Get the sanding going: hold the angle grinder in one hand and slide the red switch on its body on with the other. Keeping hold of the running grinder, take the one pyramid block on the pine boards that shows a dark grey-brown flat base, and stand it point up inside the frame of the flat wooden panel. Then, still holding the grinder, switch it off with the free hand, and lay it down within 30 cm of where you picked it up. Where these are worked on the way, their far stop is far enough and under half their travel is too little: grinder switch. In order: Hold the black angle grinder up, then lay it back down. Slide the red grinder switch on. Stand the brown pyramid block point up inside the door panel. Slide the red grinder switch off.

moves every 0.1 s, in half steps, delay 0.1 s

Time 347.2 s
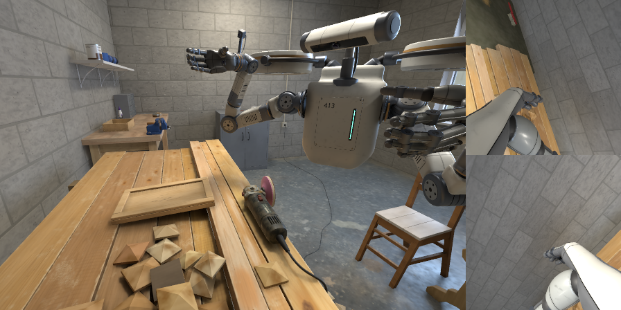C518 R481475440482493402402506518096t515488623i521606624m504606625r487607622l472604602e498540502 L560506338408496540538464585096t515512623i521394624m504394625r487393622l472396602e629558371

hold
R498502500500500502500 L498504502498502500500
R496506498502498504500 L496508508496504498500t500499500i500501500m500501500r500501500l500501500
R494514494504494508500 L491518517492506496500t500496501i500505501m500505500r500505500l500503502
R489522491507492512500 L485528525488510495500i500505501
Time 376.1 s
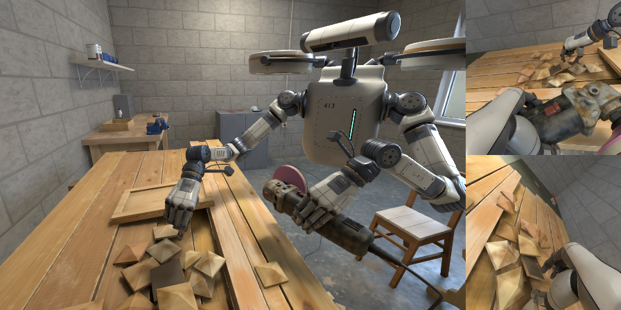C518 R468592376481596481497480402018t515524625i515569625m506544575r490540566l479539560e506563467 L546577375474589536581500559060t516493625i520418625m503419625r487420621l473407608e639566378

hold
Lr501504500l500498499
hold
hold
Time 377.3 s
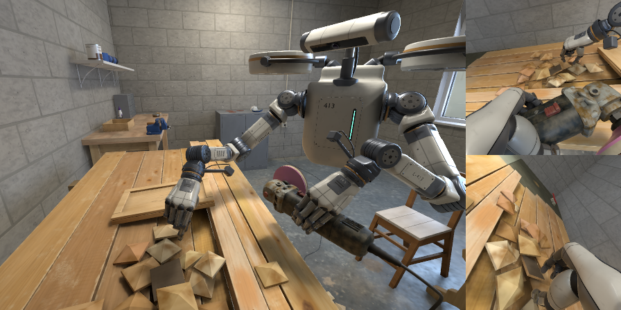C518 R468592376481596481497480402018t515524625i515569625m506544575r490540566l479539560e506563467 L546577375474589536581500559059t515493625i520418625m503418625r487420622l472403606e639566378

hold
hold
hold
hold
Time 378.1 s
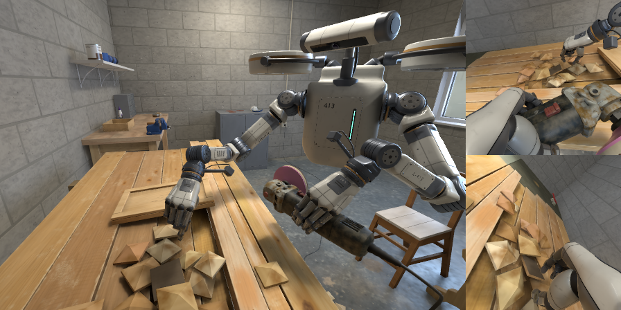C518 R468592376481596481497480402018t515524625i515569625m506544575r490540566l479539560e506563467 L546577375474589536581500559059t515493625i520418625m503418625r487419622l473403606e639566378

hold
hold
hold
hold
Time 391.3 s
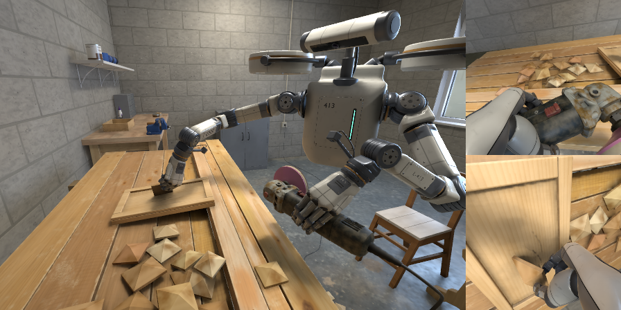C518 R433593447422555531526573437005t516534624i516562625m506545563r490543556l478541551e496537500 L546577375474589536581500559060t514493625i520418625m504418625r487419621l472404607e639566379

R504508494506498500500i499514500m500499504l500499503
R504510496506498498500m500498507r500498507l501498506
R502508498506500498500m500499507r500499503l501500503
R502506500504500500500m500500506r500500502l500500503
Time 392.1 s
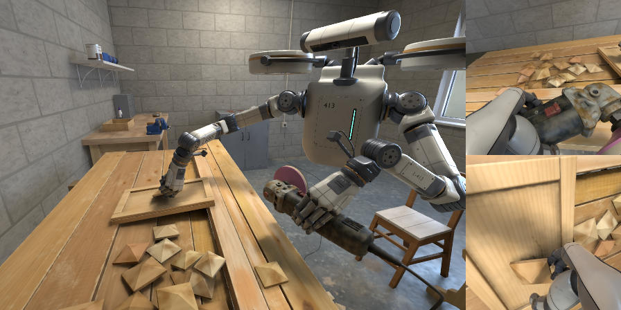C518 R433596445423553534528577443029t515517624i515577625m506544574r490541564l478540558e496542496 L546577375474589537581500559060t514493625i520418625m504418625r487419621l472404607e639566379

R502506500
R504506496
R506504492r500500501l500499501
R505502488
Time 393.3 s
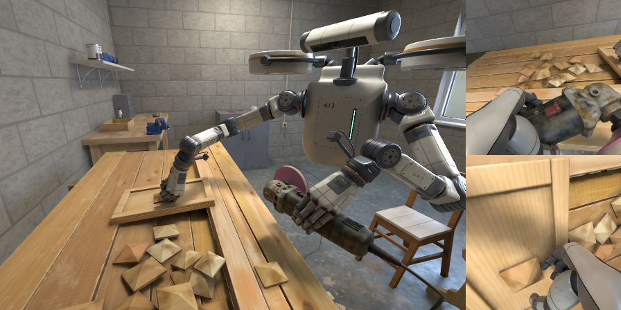C518 R435598441423553534528577443028t515517624i515577625m506544574r490541566l478539560e497545493 L546577375474589537581500559060t514493625i520418625m504418625r487419621l472404607e639566379

hold
R502490500
R502482498
R506468494498500498500
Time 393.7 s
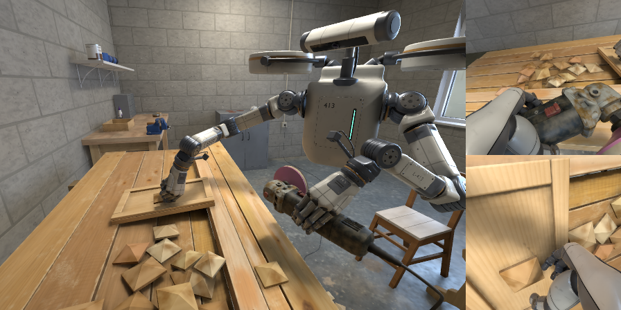C518 R435597441423553534528577443028t515517624i515576625m506544574r490541566l478539560e496544493 L546577375474589537581500559060t514493625i520418625m504418625r487419621l472404607e639566379

R510454491496500496500
R519442485494500492500
R531436478489500485500
R543434474483500479500
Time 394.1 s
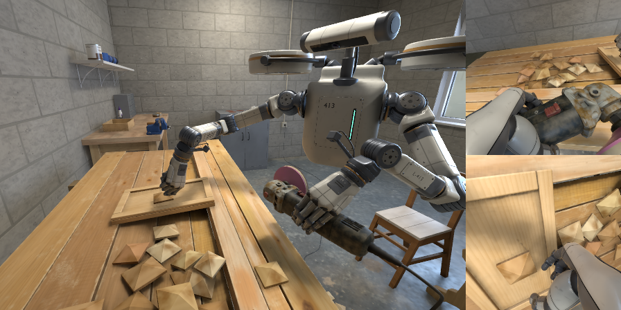C518 R439587438425558532531574440028t515517624i515576625m506544574r490541566l478539560e495540493 L546577375474589537581500559060t514493625i520418625m504418625r487419621l472404607e639566379

R550432471480502473500
R556432469478502471500
R556434467476502469500
R556434467478502469500
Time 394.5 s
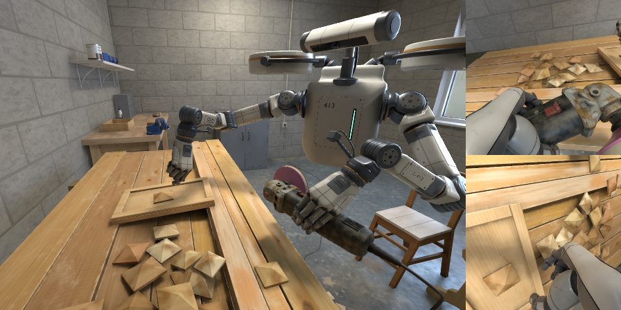C518 R450572431439576522544556430028t515517624i515576625m506544574r490541566l478539560e493537492 L546577375474589537581500559060t514493625i520418625m504418625r487419621l472404607e639566379

R556434467478502469500
R556434467476500469500
R556436467476500469500
R556438469478502469500e493490484
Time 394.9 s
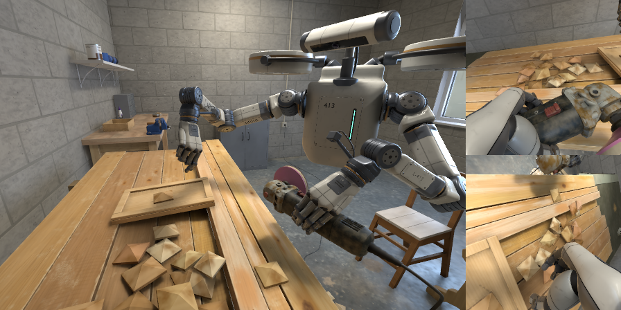C518 R463559423458590508554532422028t515517624i515576625m506544574r490541566l478539560e492537487 L546577375474589537581500559060t514493625i520418625m504418625r487419621l472404607e639566379

R560442467478502469500e493488488
R566454466478500471500
R574466462478500469500
R580482460480500469500
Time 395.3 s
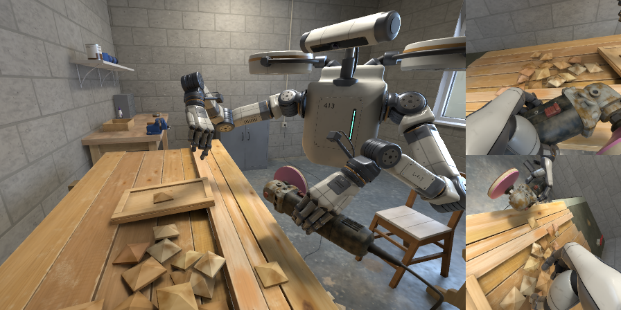C518 R478548415479598494558507419028t515517624i515576625m506544574r490541566l478539560e491537484 L546577375474589537581500559060t514493625i520418625m504418625r487419621l472404607e639566378

R586492459482500469500
R588498459482500469500
R590500457480500471500
R590498457480500471500
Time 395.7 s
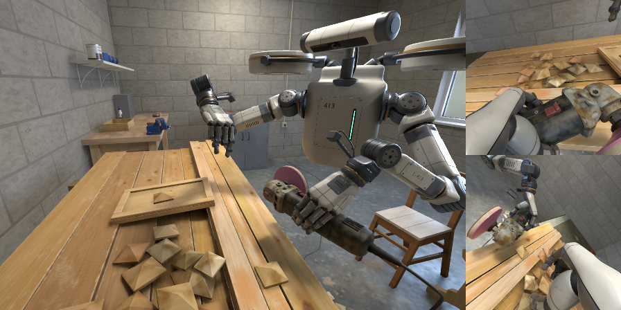C518 R498546405503598480557482420028t515517624i515576625m506544574r490541566l478539560e494545482 L546577375474589536581500559060t514493625i520418625m504418625r487419621l472404607e639566378

R590498457482500469500
R590500459482500469500
R592502457480500469500
R584506459482500471500
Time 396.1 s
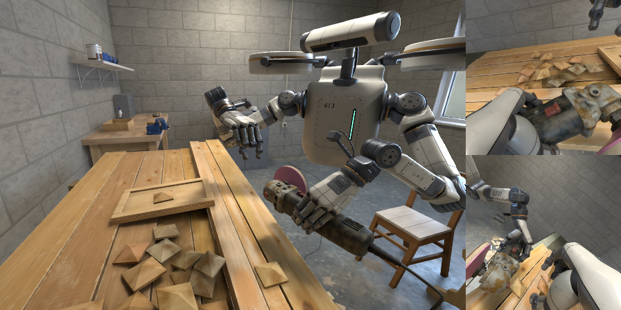C518 R519546395525591468550459423028t515517624i515576625m506544574r490541566l478539560e500555477 L546577375474589537581500559060t514493625i520418625m504418625r487419621l472404607e639566378

R580510460484498469500
R564518466486498471500
R545526473491498474500
R527526482495498482500
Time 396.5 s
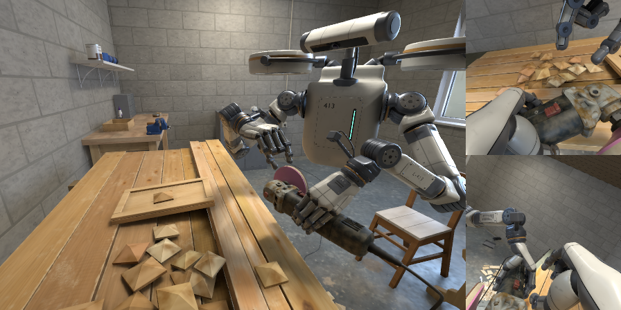C518 R535548386544580459540442429028t515517624i515576625m506544574r490541566l478539560e508566474 L546577375474589536581500559060t514493625i520418625m504418625r487419621l472404607e639566378

R512520491497498488500
R504510498
hold
hold
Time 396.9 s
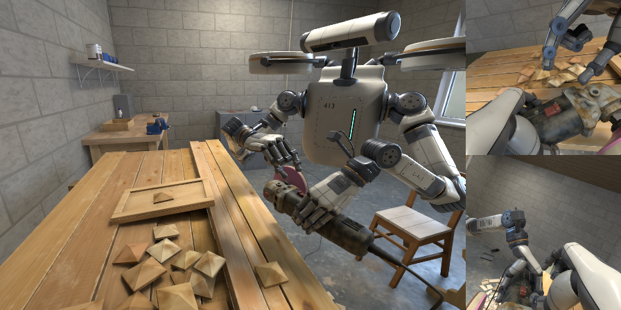C518 R538551384551575458535437431028t515517624i515576625m506544574r490541566l478539560e511568474 L546577375474589536581500559060t514493625i520418625m504418625r487419621l472404607e639566378

hold
hold
R500498502
R500498502500498500500
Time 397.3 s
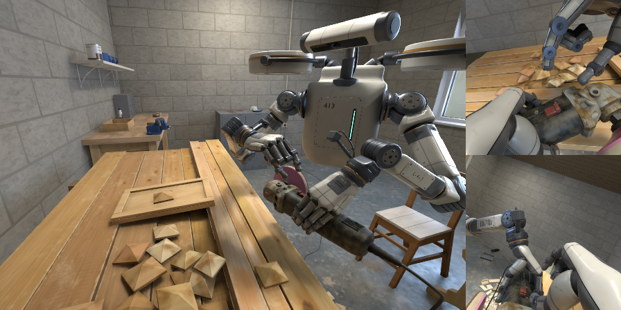C518 R538551384551575458536437431028t515517624i515576625m506544574r490541566l478539560e511568474 L546577375474589537581500559060t514493625i520418625m504418625r487419621l472404607e639566378

hold
hold
hold
Rt512505501i500510500m500500505r500500501
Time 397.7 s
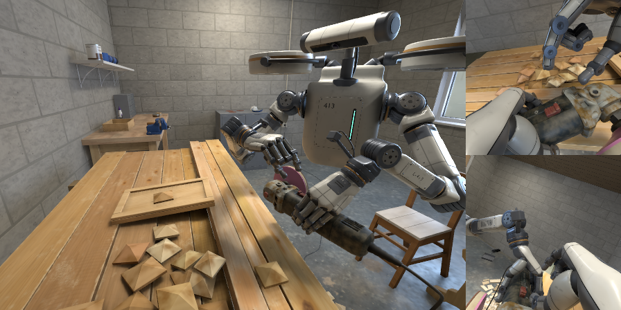C518 R538551384551575459536438431028t515517624i515576625m506544574r490541566l478539560e511568474 L546577375474589537581500559060t514493625i520418625m504418625r487419621l472404607e639566378

Rt539526494i502527497m498508529r500500515l500501503
Rt552548479i506551485m497548551r497519544l498506526
Rt539563462i510554474m498593533r492568550l489538544
Rt503565454i509535479m499595502r493600517l479573527
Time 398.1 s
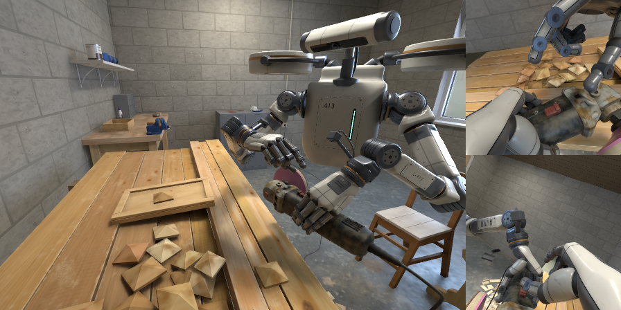C518 R538551384551575459536438431028t563549614i519616618m503568619r489546598l482542576e511568474 L546577375474589537581500559060t514493625i520418625m504418625r487419621l472404607e639566378

Rt485545467i506515487m502560481r496580491l482575499
Rt487522483i502504496m501520486l494546484
Rt495504498i498493507m501499500r500507494l500513491
Rt499487510i491465524m499466515r501480512l501498502
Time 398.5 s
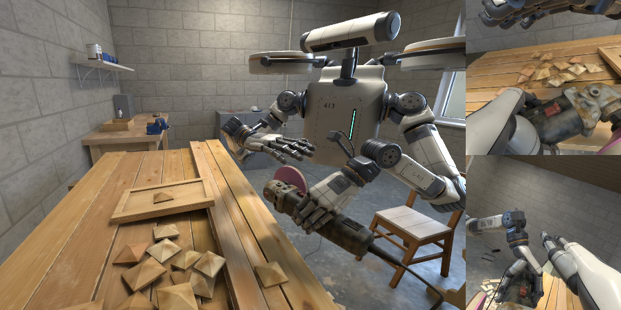C518 R538551384551575459536438431026t558604574i526640600m504648608r483639603l459618589e511568474 L546577375474589537581500559060t514493625i520418625m504418625r487419621l472404607e639566378

Rt491472514i490431527m500417506r504434514l505468515
Rt480459510i494423516m502407471r506407481l514431502
Rt469454497i500443502m503437453r506427454l516429472
Rt475467493i502471496m502477464r503467455l509456458
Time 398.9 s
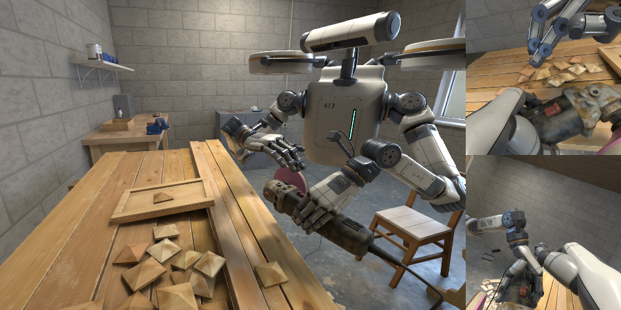C518 R538551384551575459536438431000t543572588i516567629m505554602r488555605l472566601e511568474 L546577375474589537581500559060t514493625i520418625m504418625r487419621l472404607e639566378

Rt486482495i500490497l506487468
Rt494496498i500497499m500498494r501499493l504499491
Rt498498499i500497499r500500494l502500496
Ri500499500
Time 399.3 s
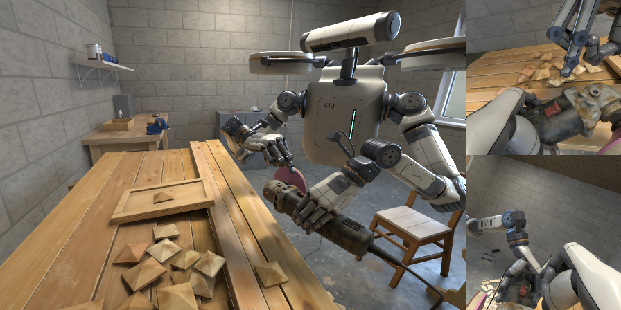C518 R538551384551575459536438431000t524546581i517549625m506544577r490540570l478538562e511568474 L546577375474589537581500559060t514493625i520418625m504418625r487419621l472404607e639566378

Rt498498499
Rl500500499
hold
Rt499500500
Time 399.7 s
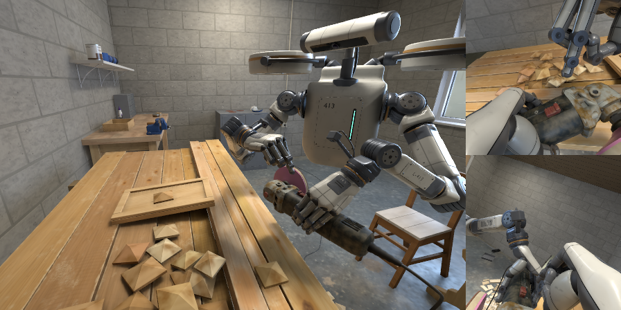C518 R538551384551575459536438431000t522544580i517548625m506543575r490540566l478539560e511568474 L546577375474589537581500559060t514493625i520418625m504418625r487419621l472404607e639566378

hold
hold
hold
hold
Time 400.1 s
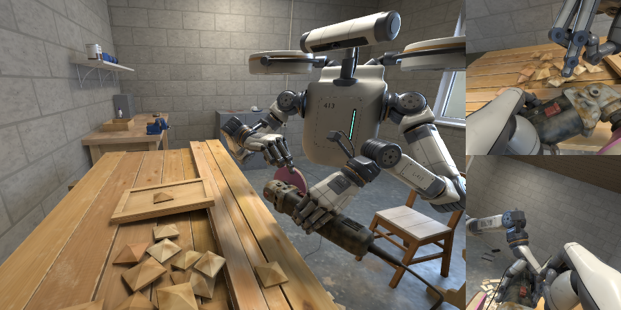C518 R538551384551575459536438431000t521544580i517548625m506543575r490540566l478539560e511568474 L546577375474589537581500559060t514493625i520418625m504418625r487419621l472404607e639566378

hold
hold
hold
hold
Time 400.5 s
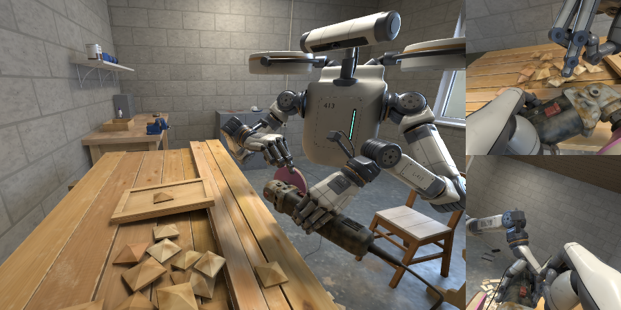C518 R538551384551575459536438431000t521544580i517548625m506543575r490540566l478539560e511568474 L546577375474589537581500559060t514493625i520418625m504418625r487419621l472404607e639566378

hold
hold
hold
hold
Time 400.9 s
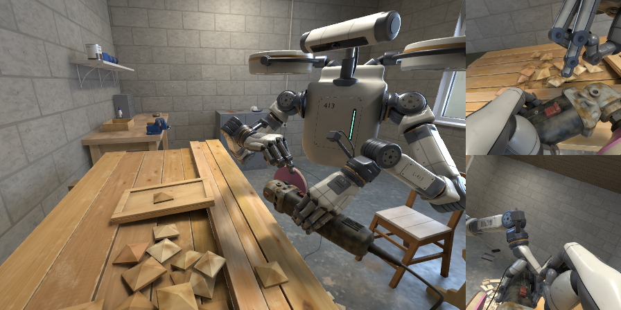C518 R538551384551575459536438431000t521544580i517548625m506543575r490540566l478539560e511568474 L546577375474589537581500559060t514493625i520418625m504418625r487419621l472404607e639566378

hold
hold
hold
hold
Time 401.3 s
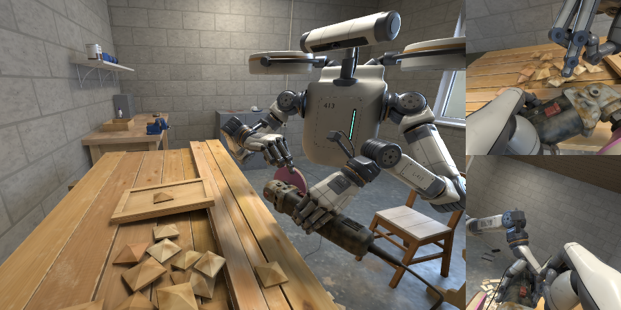C518 R538551384551575459536438431000t521544580i517548625m506543575r490540566l478539560e511568474 L546577375474589537581500559060t514493625i520418625m504418625r487419621l472404607e639566378

hold
hold
hold
hold
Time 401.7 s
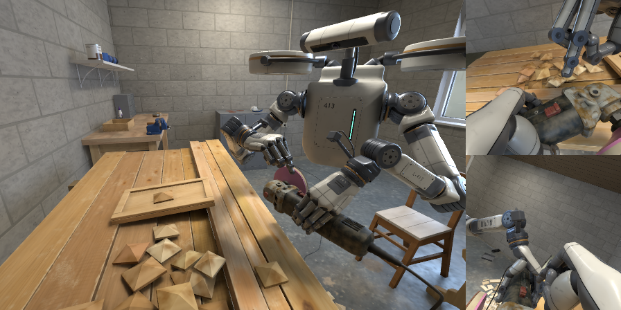C518 R538551384551575459536438431000t521544580i517548625m506543575r490540566l478539560e511568474 L546577375474589537581500559060t514493625i520418625m504418625r487419621l472404607e639566378

hold
hold
hold
hold
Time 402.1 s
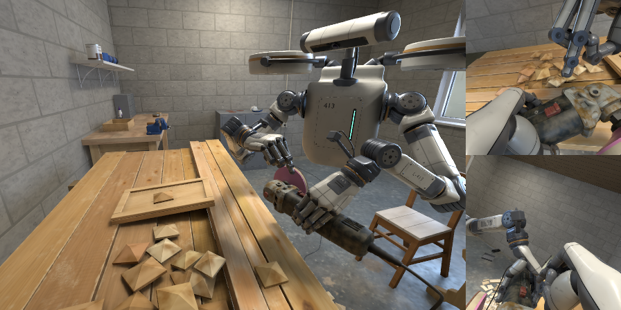C518 R538551384551575459536438431000t521544580i517548625m506543575r490540566l478539560e511568474 L546577375474589537581500559060t514493625i520418625m504418625r487419621l472404607e639566378

hold
hold
hold
hold
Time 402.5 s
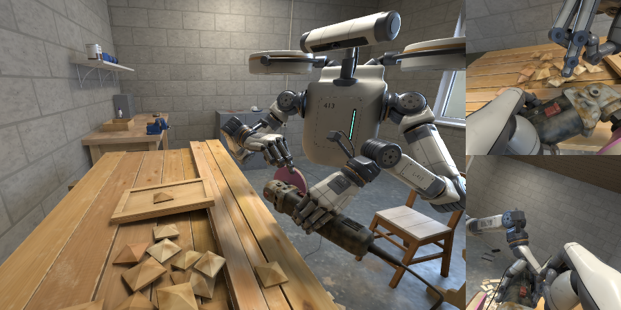C518 R538551384551575459536438431000t521544580i517548625m506543575r490540566l478539560e511568474 L546577375474589537581500559060t514493625i520418625m504418625r487419621l472404607e639566378

hold
hold
hold
hold
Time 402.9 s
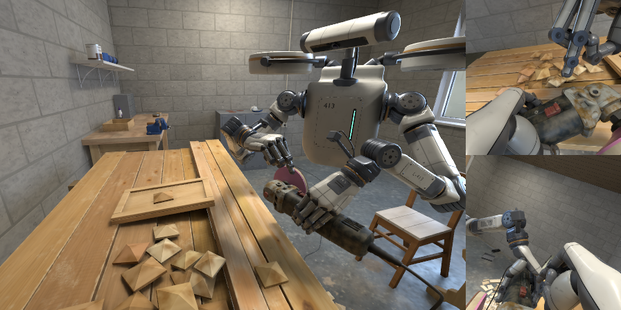C518 R538551384551575459536438431000t521544580i517548625m506543575r490540566l478539560e511568474 L546577375474589537581500559060t514493625i520418625m504418625r487419621l472404607e639566378

hold
hold
hold
hold
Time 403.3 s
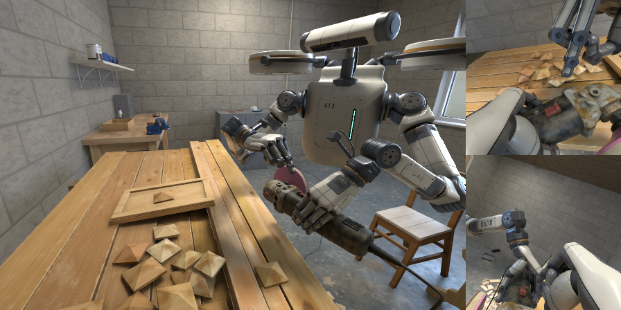C518 R538551384551575459536438431000t521544580i517548625m506543575r490540566l478539560e511568474 L546577375474589537581500559060t514493625i520418625m504418625r487419621l472404607e639566378

hold
hold
hold
hold
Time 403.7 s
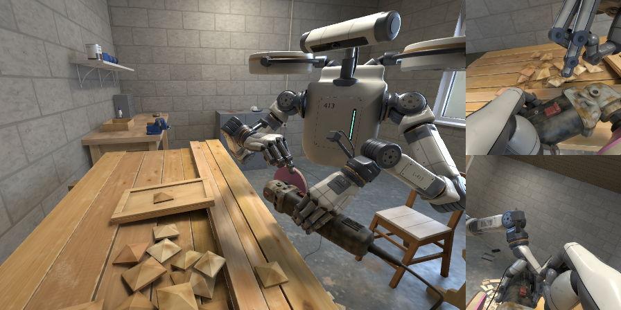C518 R538551384551575459536438431000t521544580i517548625m506543575r490540566l478539560e511568474 L546577375474589537581500559060t514493625i520418625m504418625r487419621l472404607e639566378

hold
hold
hold
hold
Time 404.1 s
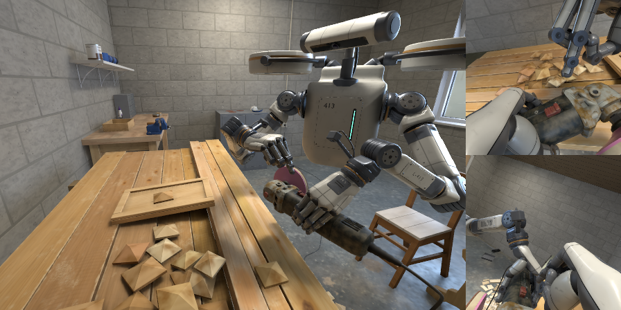C518 R538551384551575459536438431000t521544580i517548625m506543575r490540566l478539560e511568474 L546577375474589537581500559060t514493625i520418625m504418625r487419621l472404607e639566378

hold
hold
hold
hold
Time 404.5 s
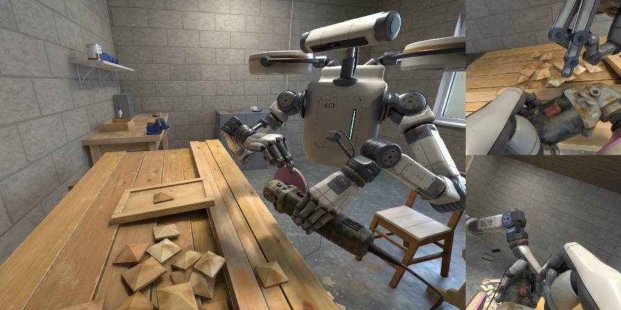C518 R538551384551575459536438431000t521544580i517548625m506543575r490540566l478539560e511568474 L546577375474589537581500559060t514493625i520418625m504418625r487419621l472404607e639566378

hold
hold
hold
hold
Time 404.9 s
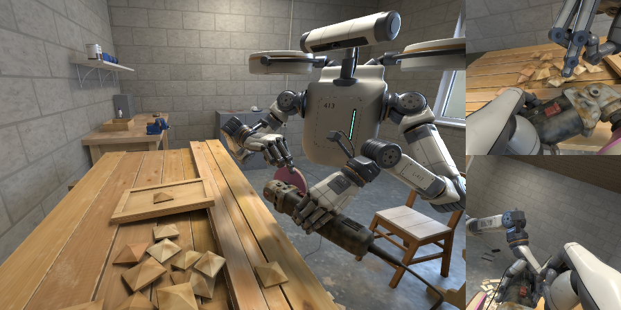C518 R538551384551575459536438431000t521544580i517548625m506543575r490540566l478539560e511568474 L546577375474589537581500559060t514493625i520418625m504418625r487419621l472404607e639566378

hold
hold
hold
hold
